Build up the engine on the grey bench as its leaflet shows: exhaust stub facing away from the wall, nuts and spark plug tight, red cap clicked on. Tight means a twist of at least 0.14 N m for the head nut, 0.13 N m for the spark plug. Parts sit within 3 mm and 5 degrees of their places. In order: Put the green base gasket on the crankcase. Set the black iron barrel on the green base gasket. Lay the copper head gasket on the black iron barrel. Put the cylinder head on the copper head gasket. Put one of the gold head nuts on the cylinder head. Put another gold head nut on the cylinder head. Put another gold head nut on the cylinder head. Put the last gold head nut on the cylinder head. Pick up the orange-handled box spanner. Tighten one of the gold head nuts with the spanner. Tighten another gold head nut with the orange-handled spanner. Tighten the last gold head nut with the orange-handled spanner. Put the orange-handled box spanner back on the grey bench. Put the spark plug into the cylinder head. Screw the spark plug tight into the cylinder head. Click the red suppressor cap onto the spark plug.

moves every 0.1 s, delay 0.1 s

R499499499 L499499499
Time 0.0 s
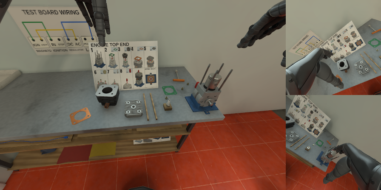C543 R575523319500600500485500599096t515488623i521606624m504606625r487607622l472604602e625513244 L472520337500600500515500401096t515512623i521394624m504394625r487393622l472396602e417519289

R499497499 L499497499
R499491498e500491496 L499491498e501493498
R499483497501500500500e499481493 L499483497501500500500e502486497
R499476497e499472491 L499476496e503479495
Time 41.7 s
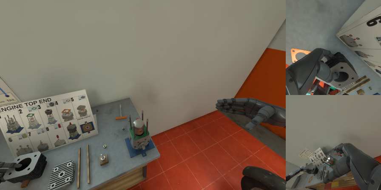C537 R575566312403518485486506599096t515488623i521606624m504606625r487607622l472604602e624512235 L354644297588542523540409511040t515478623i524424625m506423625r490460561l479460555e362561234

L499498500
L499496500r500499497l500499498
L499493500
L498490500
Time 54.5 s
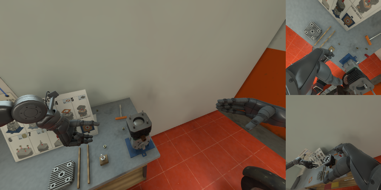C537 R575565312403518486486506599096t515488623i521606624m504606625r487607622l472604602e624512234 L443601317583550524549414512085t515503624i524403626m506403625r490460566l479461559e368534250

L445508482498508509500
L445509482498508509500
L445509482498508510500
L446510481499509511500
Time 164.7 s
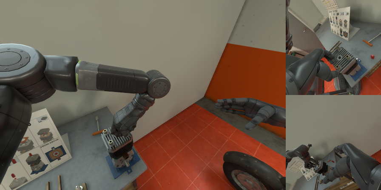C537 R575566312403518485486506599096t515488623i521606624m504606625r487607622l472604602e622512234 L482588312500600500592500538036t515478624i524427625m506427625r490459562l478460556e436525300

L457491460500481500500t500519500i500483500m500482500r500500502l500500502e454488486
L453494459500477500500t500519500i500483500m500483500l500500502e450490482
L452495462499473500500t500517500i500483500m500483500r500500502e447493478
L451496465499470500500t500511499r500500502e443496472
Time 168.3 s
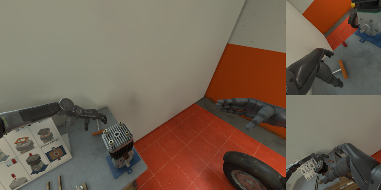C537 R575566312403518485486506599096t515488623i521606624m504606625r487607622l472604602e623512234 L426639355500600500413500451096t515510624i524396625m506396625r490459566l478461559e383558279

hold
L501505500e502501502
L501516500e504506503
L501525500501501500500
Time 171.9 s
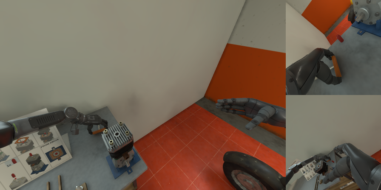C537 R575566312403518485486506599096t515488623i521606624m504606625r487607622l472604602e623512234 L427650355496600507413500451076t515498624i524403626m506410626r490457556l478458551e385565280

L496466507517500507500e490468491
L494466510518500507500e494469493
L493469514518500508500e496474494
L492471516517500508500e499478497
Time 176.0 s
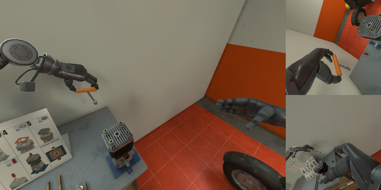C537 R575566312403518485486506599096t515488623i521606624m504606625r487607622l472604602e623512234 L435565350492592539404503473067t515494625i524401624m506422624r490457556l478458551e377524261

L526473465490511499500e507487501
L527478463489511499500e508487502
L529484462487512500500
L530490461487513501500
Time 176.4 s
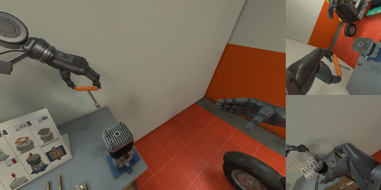C537 R575566312403518485486506599096t515488623i521606624m504606625r487607622l472604602e623512234 L445554336498596527401502487067t515494625i524401624m506422624r490457556l478458551e379519261

L529496462487514501500
L526503466487513501500e509495510
L521507472489511501500e509496510
L512506484493507501500
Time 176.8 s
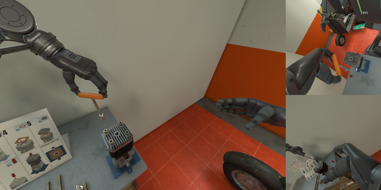C537 R575566312403518485486506599096t515488623i521606624m504606625r487607622l472604602e623512234 L458553319500600508400499507067t515494625i524401624m506422624r490457556l478458551e383516265

L504503493
hold
hold
hold
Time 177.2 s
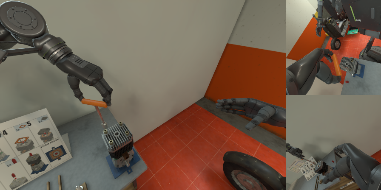C537 R575566312403518485486506599096t515488623i521606624m504606625r487607622l472604602e623512234 L460554316499600504401499512067t515494625i524401624m506422624r490457556l478458551e384516266

hold
hold
L499499501t502476497i498525501
hold
hold
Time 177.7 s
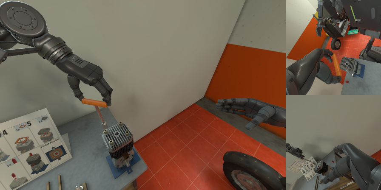C537 R575566312403518486486506599096t515488623i521606624m504606625r487607622l472604602e623512234 L460554316499600504401499512067t515494624i524401624m506422624r490457556l478458551e384516266

hold
Lt502477498i499522501m500499500
Lt502480499i499521502m500498501
L498501501499500500500t502483500i498519502m500497501
L498504502496501499500t503484500m500497501
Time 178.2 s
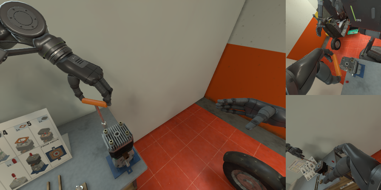C537 R575566312403518485486506599096t515488623i521606624m504606625r487607622l472604602e623512234 L460554316499600504401499512068t514494624i525401624m506421624r490457556l478458551e384516266

L498507503494502499500t503481499i498522501m500499500e502510511
L498507504494502499500t503475498i498523501m500503499e502513513
L498505503495502500500t503474498
L498503502t503472497i498525500m500504499
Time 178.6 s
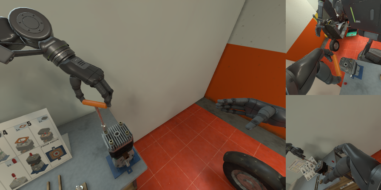C537 R575566312403518486486506599096t515488623i521606624m504606625r487607622l472604602e623512234 L460556317500600497401501514069t514495624i524403625m506421624r490457556l478458551e385520270

hold
L499499499
hold
Lt504474497i497524500
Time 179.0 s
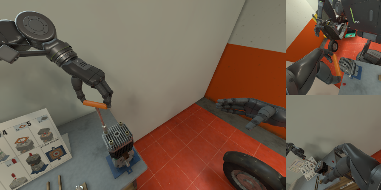C537 R575565312403518485486506599096t515488623i521606624m504606625r487607622l472604602e623512234 L460557318500600495401501514067t514494624i525402625m506423624r490457556l478458551e385520271

hold
Lt504477498i498523501m500499501
L498500500t503479498i498522501m500498500
L498501500t502482499i499521502m500497501
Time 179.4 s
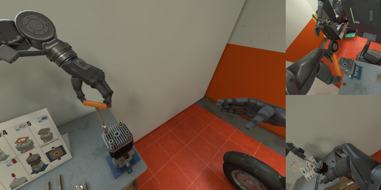C537 R575565312403518485486506599096t515488623i521606624m504606625r487607622l472604602e623512234 L460557318500600496401500514067t515494624i524401624m506423624r490457556l478458551e385520271

L498502500500501499500t502483499i498520501m500497500
L499503500
L499503500t502479499i498524501m500501500
L499503500t503475498i498525501m500503500
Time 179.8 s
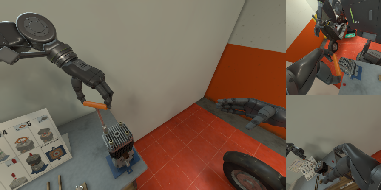C537 R575565312403518485486506599096t515488623i521606624m504606625r487607622l472604602e623512234 L460558318501600496401501515069t515495624i524402624m506420624r490457556l478458551e385521271

Lt503473498m500504500
Lt503472497
Lt503473498i498523501m500501500
Lt503476498i498522501m500499500
L498502500t503480499i499521501m500497500
L498498500t503481499i499520501m500497500
L498495500t503482499m500497500
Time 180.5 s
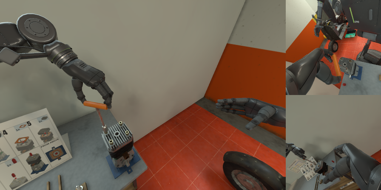C537 R575565312403518485486506599096t515488623i521606624m504606625r487607622l472604602e623512234 L460558318501600496401501515068t515495624i524402624m506422624r490457556l478458551e385521271

L499494500t503479499i498523501m500499500
Lt503475498i498525501m500502500
Lt503473497m500503499
Li498526500m500503499
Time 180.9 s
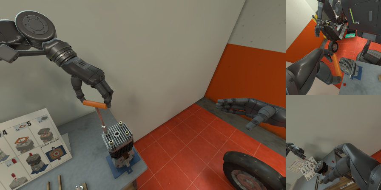C537 R575565312403518485486506599096t515488623i521606624m504606625r487607622l472604602e623512234 L460557318500600496401501515068t515495624i525402624m506422624r490457556l478458551e385521271

hold
Lt503475498i497523501m500500501
L498501499t503477498i497522501m500499501
L498502499t502479499i498521501m500498501
L498503499t502481499m500498500
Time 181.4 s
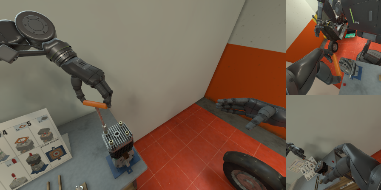C537 R575565312403518485486506599096t515488623i521606624m504606625r487607622l472604602e623512234 L460557317501600496401501515068t515495624i524402624m506422624r490457556l478458551e385521271

L499503500t502482499i499520501m500498500
L499503500t502480499i498522501
L499503500t503476498i498524501m500501500
L498502499500501500500t503474498i498525501m500503500
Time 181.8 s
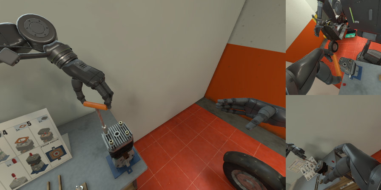C537 R575565312403518485486506599096t515488623i521606624m504606625r487607622l472604602e623512234 L460559318500600496401501515069t515495624i524403624m506421624r490457556l478458551e385521271

Lt503473497i498526500
hold
L499498500t503474498i498523501
L499499500t503478499i498521501m500498500
L499502500t502480499m500497500
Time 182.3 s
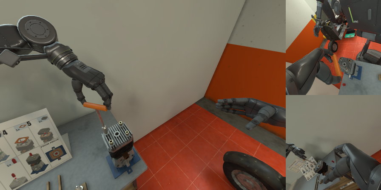C537 R575565312403518485486506599096t515488623i521606624m504606625r487607622l472604602e623512234 L459559317500600496401501516067t515495624i524402624m506423624r490457556l478458551e384522271

L499506500t502482499i498520501m500497500
Lt503480499i498522501
Lt503475498i498525501m500502500
Lt503473497m500503499
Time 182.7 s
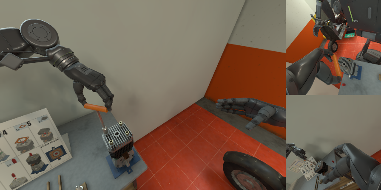C537 R575565312403518485486506599096t515488623i521606624m504606625r487607622l472604602e623512234 L460561317500600496401501516069t515495624i524403625m506420624r490457556l478458551e384522271

Li498526500
hold
L499500499t501487499i499513501
Lt500501500i500501500m500499501
Lt500501500i500499500m500498501
L498499500t500501500i500498500m500497500
Lt500501500i500498500m500497500
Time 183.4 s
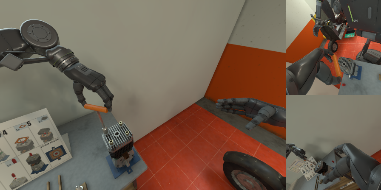C537 R575565312403518485486506599096t515488623i521606624m504606625r487607622l472604602e623512234 L460561317500600496401501516072t515497624i524400624m506421624r490457556l478458551e384523271

Lt500502500i500498500m500497500
Lt500507500i499497501m500487501r500502503l500502503
Lt500511500m500480501r500503504l500501503
Lt500508500i500496499m500482500r500502507l501502506
Li500498499m500490500l500501504
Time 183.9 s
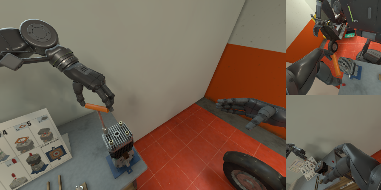C537 R575565312403518485486506599096t515488623i521606624m504606625r487607622l472604602e623512234 L460561317500600496401501516088t515504624i524396625m506408625r490459558l478459553e384523271

Lr500501503l500500503
Lr500500502l500500502
Lr500500502
hold
L500500496r500500502l501500501
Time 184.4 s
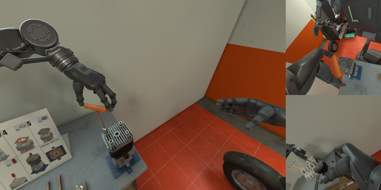C537 R575565312403518485486506599096t515488623i521606624m504606625r487607622l472604602e623512234 L460561317500600496401501516095t515508624i523398625m506398625r490460564l478460558e384523271

L503499489
L507498483e497494492
L509498479l500501501
L510499482
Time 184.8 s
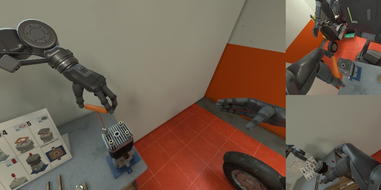C537 R575565312403518485486506599096t515488623i521606624m504606625r487607622l472604602e623512234 L461561314500600496401501516095t515508624i523398625m506398625r490460566l479460559e383522270

L511500489i500498499
L508500501i500499500
L502500511i501500500
L501500521
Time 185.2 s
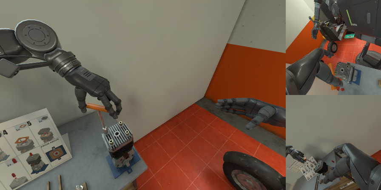C537 R575565312403518485486506599096t515488623i521606624m504606625r487607622l472604602e623512234 L465561310500600496401501516095t515508624i523399626m506398625r490460566l479461560e384520270

L507500529e517498519
L518500529e523499525
L528500522i499500500e524503526
L533500508
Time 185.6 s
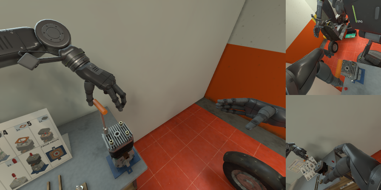C537 R575566312403518486486506599096t515488623i521606624m504606625r487607622l472604602e623512234 L469561319500600495401501516095t515508624i524398626m506398625r490460566l479461560e390520276

L533500492
L526499478
L516499467
L501499464e488493485
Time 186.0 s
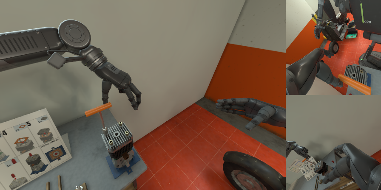C537 R575566312403518485486506599096t515488623i521606624m504606625r487607622l472604602e623512234 L481561318500600495401501516096t515509624i523398626m506398625r490460566l479461560e396520281

L486499466
L473500474t501499500
L465500486
L463500502
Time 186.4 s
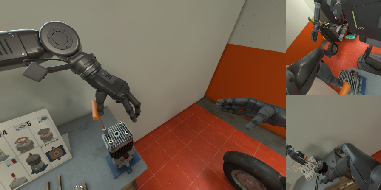C537 R575565312403518485486506599096t515488623i521606624m504606625r487607622l472604602e623512234 L477561305500600496401501516094t514507624i523398626m506398625r490460566l479461560e386521273

L467499517e490507493
L478500529t501501500e501503504
L491500536t501499500e511501514
L506501535t500498500e519500522
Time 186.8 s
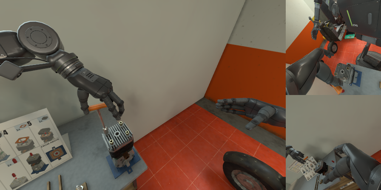C537 R575566312403518486486506599096t515488623i521606624m504606625r487607622l472604602e623512234 L467561310501600496401502516094t516507624i523398626m506398625r490460566l479461560e384523271

L520500530t500497501e525498525
L530500518e526494522
L535500504t499498500
L528499495
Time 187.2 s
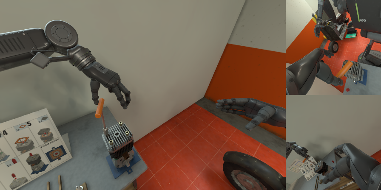C537 R575566312403518486486506599096t515488623i521606624m504606625r487607622l472604602e623512234 L473561321500600495401501516092t517505625i523398626m506398625r490460566l479461560e392522279

L515499495t499499500
L503499498t499502500
Lt499503500
Lt500503500
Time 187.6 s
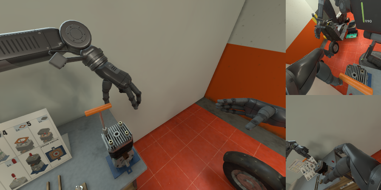C537 R575566312403518485486506599096t515488623i521606624m504606625r487607622l472604602e623512234 L480561320500600496401501516092t515505624i523398626m506398625r490460566l479461560e396521282

Lt500502500
hold
L500499498
L505499487
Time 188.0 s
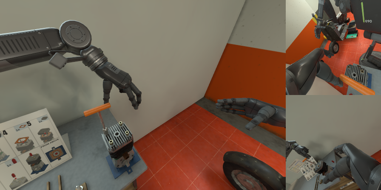C537 R575566312403518485486506599096t515488623i521606624m504606625r487607622l472604602e623512234 L480561320500600496401501516095t515508624i523398626m506398625r490460566l479461560e396521282

L509499475
L504499466e491492487
L493500464e484493481
L478500470
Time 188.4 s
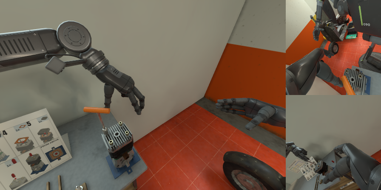C537 R575566312403518485486506599096t515488623i521606624m504606625r487607622l472604602e623512234 L483561312500600496401501516095t515508624i523398626m506398625r490460566l479461560e395519280

L468500481
L463499497
L464500512
L473500526t501501500e497506500
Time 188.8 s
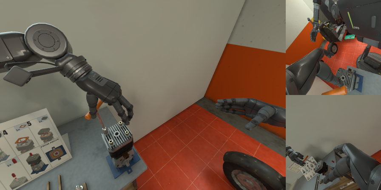C537 R575566312403518485486506599096t515488623i521606624m504606625r487607622l472604602e623512234 L473561304501600496401501516094t515507624i523398626m506398625r490460566l479461560e385521272

L485500534e507502510
L502499535e517498519
L515500533e523497524
L527501522t499501500
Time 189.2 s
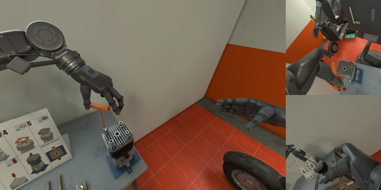C537 R575566312403518486486506599096t515488623i521606624m504606625r487607622l472604602e623512234 L467561317501600495401501516095t516508624i523398626m506398625r490460566l479461560e389523277

L533500510
L533499493t498500500
L529499480e510490502
L516499469t499498500
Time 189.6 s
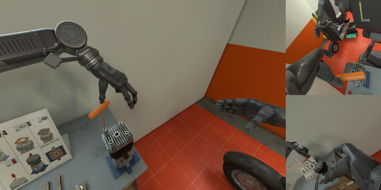C537 R575566312403518485486506599096t515488623i521606624m504606625r487607622l472604602e623512234 L478562320500600495401501516096t515510624i523398626m506398625r490460566l479461560e395522282

L504499463
L488500465
L475500472e475501476
L466500486t501500500
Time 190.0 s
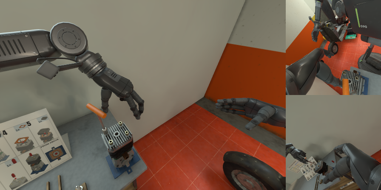C537 R575566312403518485486506599096t515488623i521606624m504606625r487607622l472604602e623512234 L481562308500600496401501516094t514508624i523398626m506398625r490460566l479461560e392519277

L463499500
L467500515t502501500
L475500528
L490500535e510501513
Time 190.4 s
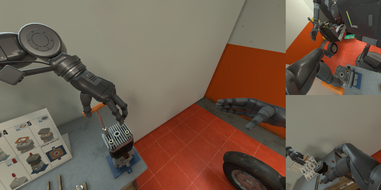C537 R575565312403518486486506599096t515488623i521606624m504606625r487607622l472604602e623512234 L469562307501600496401501516094t515507624i523398626m506398625r490460566l479461560e384523271

L504500536t500501500
L519500529t499501500
L528500521
L528499510
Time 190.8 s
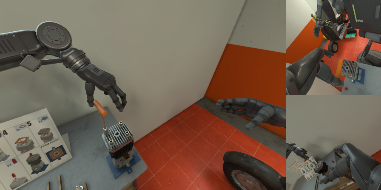C537 R575566312403518486486506599096t515488623i521606624m504606625r487607622l472604602e623512234 L469562319501600495401501516096t516509624i523398626m506398625r490460566l479461560e389523277

L522499501t499499500
L512499497e507495503
Lt499498500
hold
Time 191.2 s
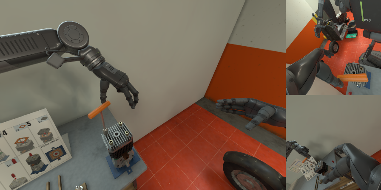C537 R575566312403518485486506599096t515488623i521606624m504606625r487607622l472604602e623512234 L478562321500600495401501516096t515510624i523398626m506398625r490460566l479461560e395522282

L499500499t499497501
hold
L500497500t500496501i500504500m500505500
L499492499t501497501i500509500m500511500
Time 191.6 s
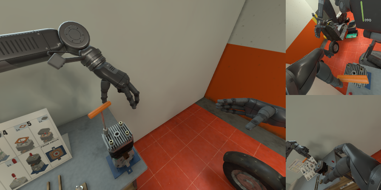C537 R575566312403518485486506599096t515488623i521606624m504606625r487607622l472604602e623512234 L478562321500600496401501516096t514509624i523398626m506398625r490460566l479461560e396521282

L499487499t501498501i500511500m500512500
L499485499i501510499m500512500
L498487499500495500500t501500500i501510500m500506500
L494493498500485500500t500501500i500504500m500505500e491489485
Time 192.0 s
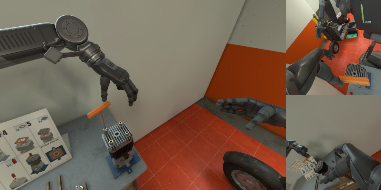C537 R575566312403518485486506599096t515488623i521606624m504606625r487607622l472604602e623512234 L478558321500600496401501516082t515507625i523411626m506411625r490460566l479461560e396520282

L489497496501471500500t500498500m500501500e482483471
L485499494501456501500t500483503i499506500m500508499r500500498l500500498e477475458
L483499492501448501500t500496500i500503500m500503500r499500500l501500500e482468450
L483499491502445500500t500495499l501500500e493460447
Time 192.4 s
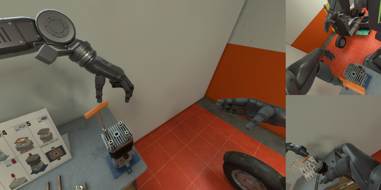C537 R575566312403518485486506599096t515488623i521606624m504606625r487607622l472604602e623512234 L475556320501600497404500472066t515499626i523418626m506419625r490460565l479461559e389511267

L484499492502445500500t500497498r500500501l500500501e508453446
L485498493501445501500t500493499m500499500e524447449
L485499494500445501500t500495500i500501500m500501500e539447453
L484499494500446501500t501482499i499509499m500509498r500500498l500499498e540458466
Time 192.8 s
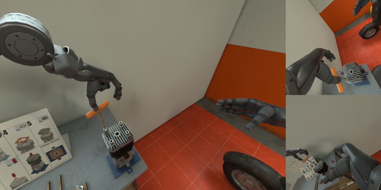C537 R575566312403518485486506599096t515488623i521606624m504606625r487607622l472604602e623512234 L470556317502600499440500420062t515495624i524418626m506418625r490460566l479461560e392497252

L484500495500448502500t500497500i500499500m500499500r499500500l501500500e532474485
L486500496500456502500t500492500i500502500m500501500r500500499e521487501
L488500498500466502500t500505500i501495500m500495501r500500501l500500501e514495509
L493500500500480501500t500503500e508498508
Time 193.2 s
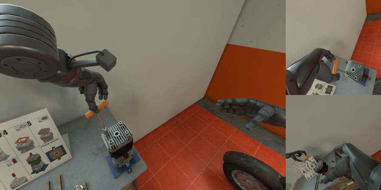C537 R575566312403518485486506599096t515488623i521606624m504606625r487607622l472604602e623512235 L464556315501600500503500400051t515486625i523421626m506420625r490460566l479461559e403485244

hold
hold
hold
L494504501499502500500e491507506
